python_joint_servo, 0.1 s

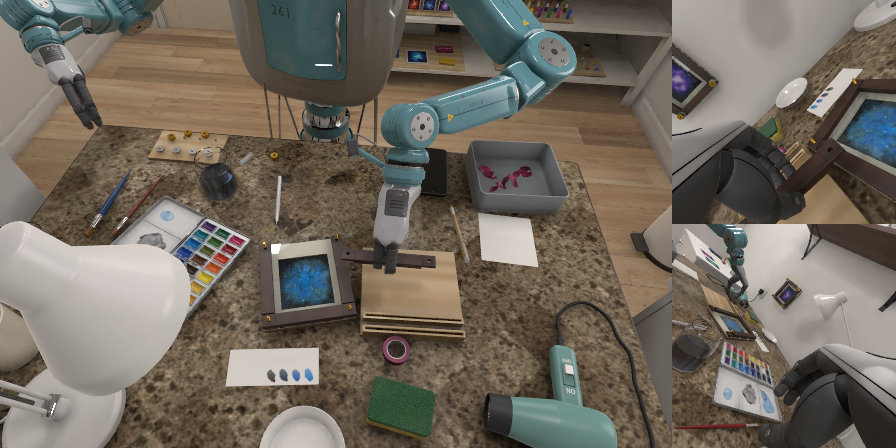R joints 15 48 13 111 88 -73 -38, 477 -319 173, 22 26 -94, 61 72 34, 34, tips 15 23 124, 21 71 126, 5 71 125. L joints 59 54 -60 107 33 -70 61, 566 293 88, 5 1 -100, -99 -16 -5, 17, tips 15 -31 124, 21 -63 125, 4 -63 125. Torso joints 258. Base. Camera 946 327 672, -58 -18 -80, -30 95 0
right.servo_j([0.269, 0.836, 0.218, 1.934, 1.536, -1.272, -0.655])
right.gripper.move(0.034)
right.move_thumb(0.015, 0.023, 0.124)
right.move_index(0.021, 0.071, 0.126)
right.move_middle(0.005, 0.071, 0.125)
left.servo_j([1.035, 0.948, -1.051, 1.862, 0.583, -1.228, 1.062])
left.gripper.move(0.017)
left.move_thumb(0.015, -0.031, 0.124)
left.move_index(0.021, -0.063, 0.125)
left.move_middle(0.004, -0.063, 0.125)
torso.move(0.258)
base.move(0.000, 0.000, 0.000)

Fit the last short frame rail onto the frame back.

right.servo_j([0.269, 0.837, 0.221, 1.937, 1.538, -1.273, -0.653])
right.move_thumb(0.015, 0.022, 0.125)
left.servo_j([1.068, 0.772, -1.105, 1.903, 0.459, -1.463, 1.261])
left.gripper.move(0.002)
left.move_thumb(0.016, -0.044, 0.120)
left.move_index(0.020, -0.056, 0.123)
left.move_middle(0.004, -0.058, 0.123)
